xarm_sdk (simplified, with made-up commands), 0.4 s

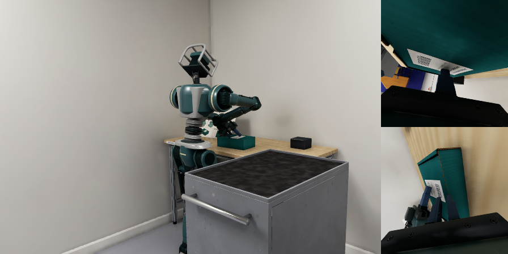R 356 -1 114, 78 9 -61, -61 -7 -79, 14. L 481 8 98, 22 -72 -65, 96 28 1, 0. Base. Camera -1395 -1621 533, 63 76 -14, 76 -64 -3
right.set_servo_cartesian([356.3, -1.1, 114.2, -127.9, 0.1, -83.7])
right.set_gripper_position(106)
left.set_servo_cartesian([480.8, 8.0, 98.0, 179.2, 49.2, 105.9])
left.set_gripper_position(0)
base.move(0.0, 0.0, 0.0)

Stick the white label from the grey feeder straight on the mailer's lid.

right.set_servo_cartesian([347.7, -2.7, 121.2, -128.1, 0.0, -83.9])
left.set_servo_cartesian([439.3, 6.3, 85.2, 180.2, 47.5, 106.6])
base.move(0.1, -0.2, 0.0)
